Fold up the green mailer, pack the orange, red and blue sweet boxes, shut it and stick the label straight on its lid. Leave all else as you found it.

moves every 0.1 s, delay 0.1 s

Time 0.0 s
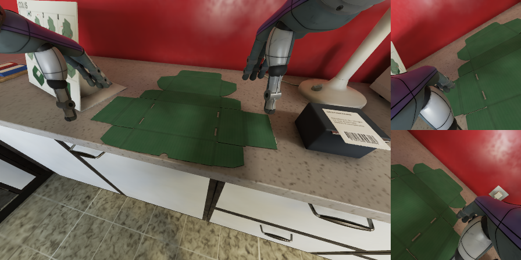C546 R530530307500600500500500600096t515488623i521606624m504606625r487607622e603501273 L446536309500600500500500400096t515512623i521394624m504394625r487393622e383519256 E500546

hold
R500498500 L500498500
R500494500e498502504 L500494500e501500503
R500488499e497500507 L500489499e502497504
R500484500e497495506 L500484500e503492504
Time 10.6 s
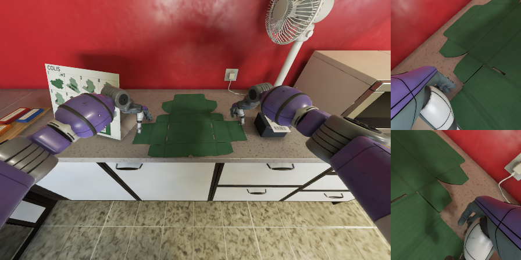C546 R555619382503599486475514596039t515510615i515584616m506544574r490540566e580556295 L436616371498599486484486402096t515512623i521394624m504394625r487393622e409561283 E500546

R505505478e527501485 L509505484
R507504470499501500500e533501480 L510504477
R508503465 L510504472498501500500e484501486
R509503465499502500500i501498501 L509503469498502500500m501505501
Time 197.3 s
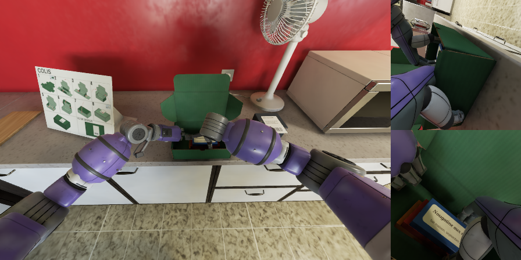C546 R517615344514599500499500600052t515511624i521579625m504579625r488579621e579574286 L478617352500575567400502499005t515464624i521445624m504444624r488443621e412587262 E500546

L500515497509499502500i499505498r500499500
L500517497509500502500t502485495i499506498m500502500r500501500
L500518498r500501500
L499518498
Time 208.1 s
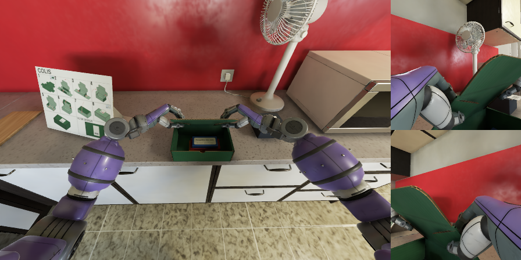C546 R528587345422561515469442575003t515534623i522553624m506552624r487550621e600585252 L488587345578560515470559425003t515466623i519448624m505448624r488451622e422598253 E500546

R501508496505500500500 L499509496505500500500
hold
Li499509496
Rt498523490i498490495m499490494r502495498
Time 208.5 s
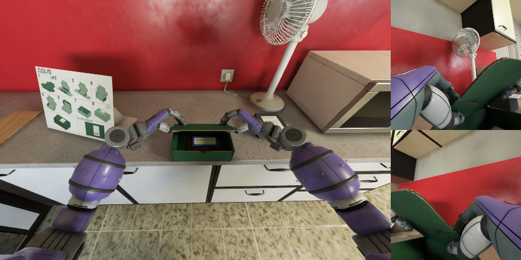C546 R528589343422559520470436571003t515534624i522552624m506552624r487550621e599587249 L488589343578559520470564429004t515467623i521448624m505448624r488450622e423599250 E500546

Lt498483494i499507497m500508496r500503499
L499503501499501501500t499494498i500502499m500503498r500501500
Rr500497498 L499502501t500501500i501500500m500499500r500499500
L499501501t500501500i501499500
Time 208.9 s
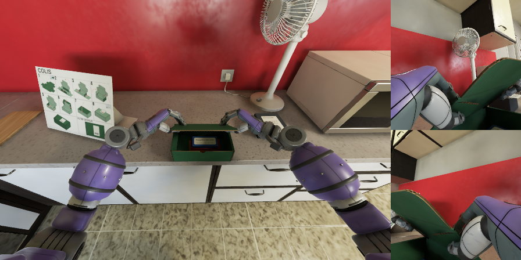C546 R528589343422559519470436571003t514533623i520552624m503552623r488550621e599587249 L488589343578559520469564430005t515468624i521447624m505448624r488450622e423599251 E500546

L498501501t500501500i500498500m500498500r500498500
L490502501t500501500i500498500m500498500r500498500
L481503501t500504499i500494500m500493500r500491501
L473500501t500510499i500485500m500488499r500482499
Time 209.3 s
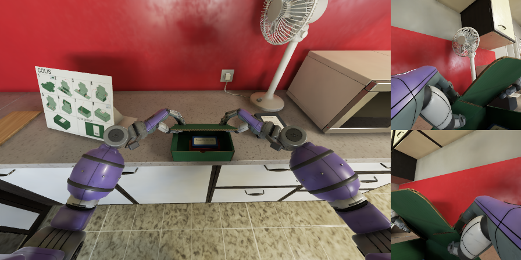C546 R528588343422559519470436571003t514534623i520552624m503552623r487550621e599587249 L486589343578560519469563429012t515471624i521444624m505445625r488447622e422598250 E500546

Rt498523491m502489494 L467496501t500516500i500478500m499481500r501478499
L466491499497499502500t500517501i500479501m499482501r500481499
L470487497494497504500i500486501m499483501r500487500
L481483494492495507500t500504500m500490500r499491500
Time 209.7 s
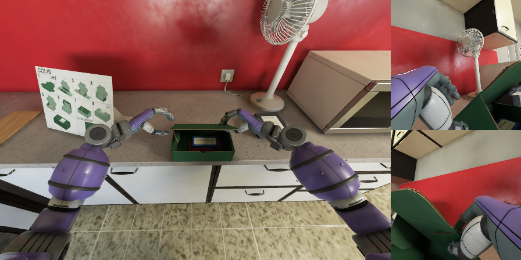C546 R528588343422559519470436571003t514534623i520552624m503552623r487550621e599587249 L471587342576562518468561427053t515489624i522419625m504423625r488422622e413594248 E500546

L492482492489493510500
L499482492487493511500m500499500r500498500
L499481492487493511500
Rt497523491i500491496m502488493r501497499 L499481492488492510500
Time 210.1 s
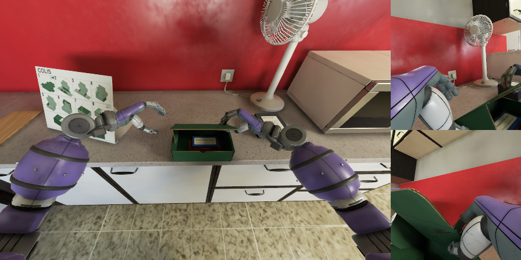C546 R528588343422559519470436571003t514534623i520552624m503552623r487550621e599587249 L467580339567573515468545417060t515491624i522416626m504416625r487415622e404587249 E500546

L502481492488492511500
L515482493493495512500
L530482494499497514500
L543484496505501514500
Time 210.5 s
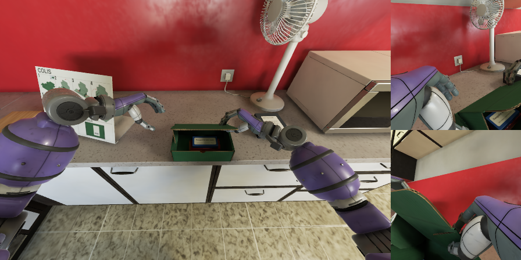C546 R528588343422559519470436571003t513534624i521552624m502552623r488550621e599587249 L470572335550586509471526408060t515491624i522416626m504416625r488415622e401578261 E500546

L551486498509503513500
L553489498510504512500
Rm503487493 L554490497510505512500
L548495495509504510500
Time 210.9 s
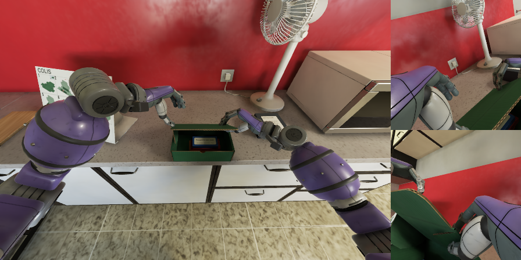C546 R528588343422559519470436571003t513534624i521552624m502552623r488550621e599587249 L491566334532593519463531413060t515491624i522416626m504416625r488415622e416576279 E500546

L543502492507503508500
L531512488504502504500
Ri499492497m503486492 L520519486
L511524487
